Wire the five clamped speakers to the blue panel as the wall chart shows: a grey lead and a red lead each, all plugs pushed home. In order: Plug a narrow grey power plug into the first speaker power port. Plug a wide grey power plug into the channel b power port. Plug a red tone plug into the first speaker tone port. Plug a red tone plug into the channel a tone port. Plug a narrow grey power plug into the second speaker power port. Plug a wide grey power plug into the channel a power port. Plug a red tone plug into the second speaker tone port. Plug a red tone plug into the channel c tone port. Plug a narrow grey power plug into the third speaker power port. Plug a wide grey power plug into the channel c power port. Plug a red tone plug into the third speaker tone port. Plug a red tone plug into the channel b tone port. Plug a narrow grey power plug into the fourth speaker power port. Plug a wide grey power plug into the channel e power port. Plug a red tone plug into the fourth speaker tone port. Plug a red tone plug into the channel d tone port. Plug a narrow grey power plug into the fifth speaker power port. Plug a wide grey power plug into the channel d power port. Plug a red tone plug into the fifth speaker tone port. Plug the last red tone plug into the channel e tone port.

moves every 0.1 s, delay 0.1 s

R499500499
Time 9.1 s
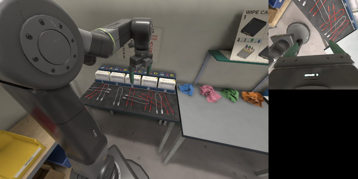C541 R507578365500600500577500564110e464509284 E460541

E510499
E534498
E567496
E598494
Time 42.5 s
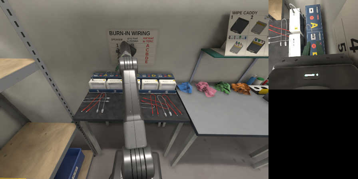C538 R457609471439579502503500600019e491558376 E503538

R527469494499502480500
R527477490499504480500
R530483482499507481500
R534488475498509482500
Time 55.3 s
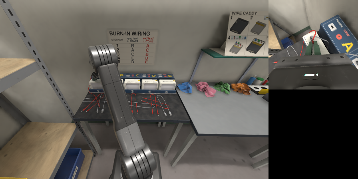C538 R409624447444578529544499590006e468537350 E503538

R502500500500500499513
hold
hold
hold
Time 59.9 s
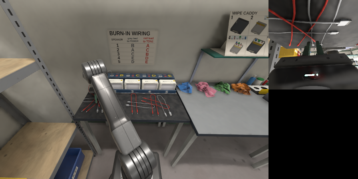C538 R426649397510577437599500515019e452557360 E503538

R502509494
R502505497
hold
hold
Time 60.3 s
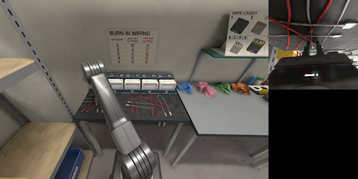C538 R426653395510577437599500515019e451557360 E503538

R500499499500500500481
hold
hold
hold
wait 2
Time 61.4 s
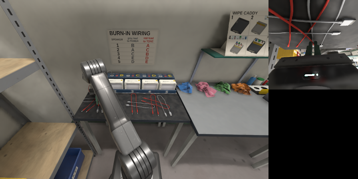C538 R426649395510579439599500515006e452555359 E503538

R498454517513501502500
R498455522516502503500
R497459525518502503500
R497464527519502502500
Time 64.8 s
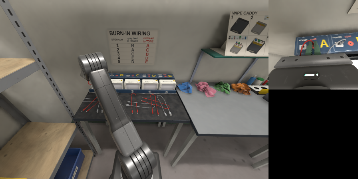C538 R416617471502564576600500497006e455546352 E503538

R500505499
R501504499
R501504499
R501506499
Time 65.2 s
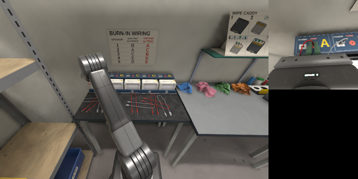C538 R415619472502564576600500497006e455547353 E503538

R501507499
R501508499499500500500
R501509499
R501510499
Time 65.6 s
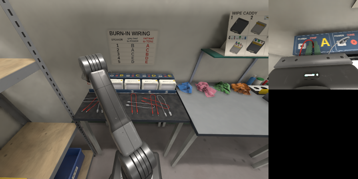C538 R415622472502564577600500497006e454548354 E503538

hold
R501509499
hold
hold
R501504499
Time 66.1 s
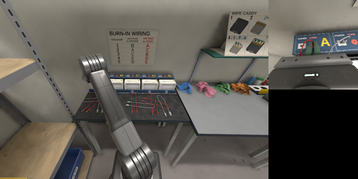C538 R415622472502564577600500497006e454548354 E503538

R501501499498500500514
R501500499499500500506
hold
hold
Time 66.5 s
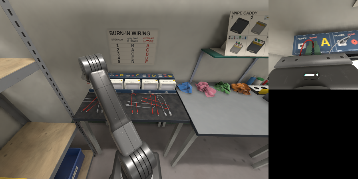C538 R415622472502564576600500497006e454548354 E503538

hold
hold
R501498498499500500500
R502499499494500500500
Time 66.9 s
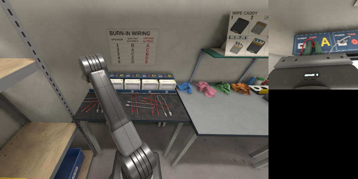C538 R415622472502565576600500497012e454548354 E503538

R502501499490500500500
R501502499487500500500
R500501498487500500500
R500500498492500501500
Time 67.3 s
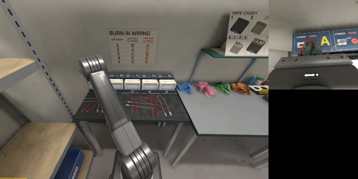C538 R416623472502576565600500497012e453550355 E503538

hold
hold
hold
R501499499500500500488
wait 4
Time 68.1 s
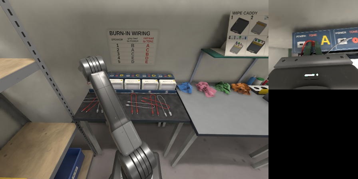C538 R415624471501579561600500497012e453551356 E503538

hold
R501500499
R501502499
R501505499
R501507499
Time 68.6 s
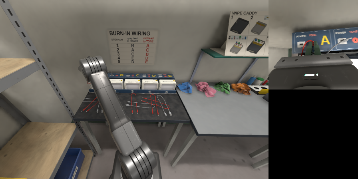C538 R415624471501579562600500497006e453551356 E503538

R501509499
hold
R501507499
hold
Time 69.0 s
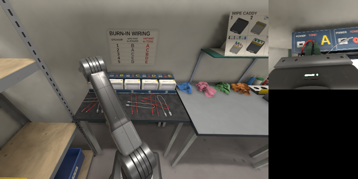C538 R415625472501578562600500498006e453551357 E503538

hold
R501502499
R501500499499500500517
hold
hold
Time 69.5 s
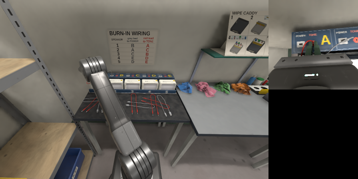C538 R415625471502579562600500498006e453551356 E503538

hold
hold
R501498499
R501496497
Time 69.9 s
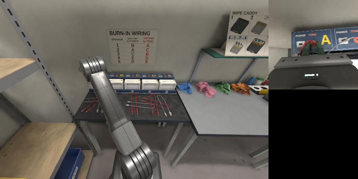C538 R415625471502579561600500498023e453552356 E503538

R501487490
R500476482499500500500
R500465474496500500500
R500459470492500500500
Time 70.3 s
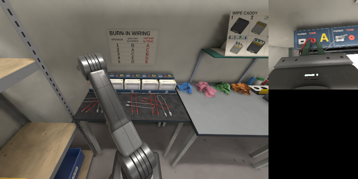C538 R415618466502580560600500497023e454547353 E503538

R500455469487500500500
R502456471482500500500
R509464474480500500500
R519474475480500500500
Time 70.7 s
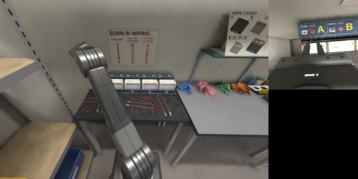C538 R416599454501591542600500498023e457540347 E503538

R535484474480499500500
R547491473481498501500
R554496472483499501500
R555499472484499500500
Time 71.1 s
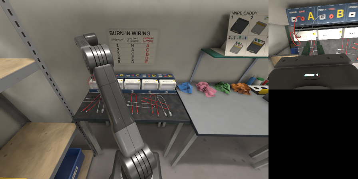C538 R431594442500599516600500500023e464537347 E503538

R555502473485498499500
R555504474487498499500
R555504473487499499500
R555505473487499500500
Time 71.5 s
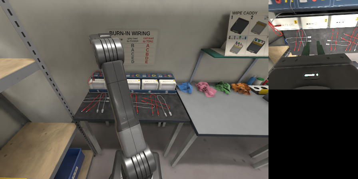C538 R455595431500600495600500502023e475530344 E503538

R555506474488498500500
R555507474489498499500
R554508474489499499500
R554509474489499499500
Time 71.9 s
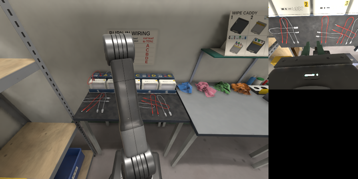C538 R478598420501598478600500504023e485526341 E503538

R554510475489499499500
R554510474490498498500
R553511474490498498500
R553512475490499499500
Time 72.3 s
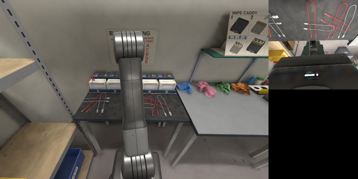C538 R501602409502593463600500506023e494524340 E503538

R553514476490499499500
R552516475489498499500
R551519475489498498500
R550521477490498498500
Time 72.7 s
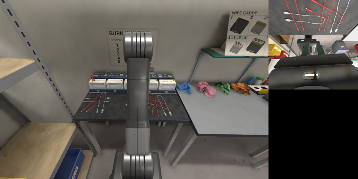C538 R524609398504586449600501508023e502525343 E503538

R548524478489498498500
R546528478489499498500
R542534480488499498500
R538538482488498498500
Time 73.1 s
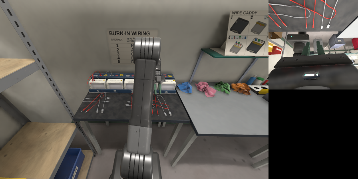C538 R544620388506577436600500510023e511530349 E503538

R529541487489498498500
R520541490490498498500
R512536494492498498500
R505528497494499499500
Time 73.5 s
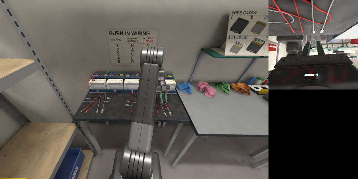C538 R556638383509564424599500512023e518541361 E503538

R501516498
R500505499
hold
hold
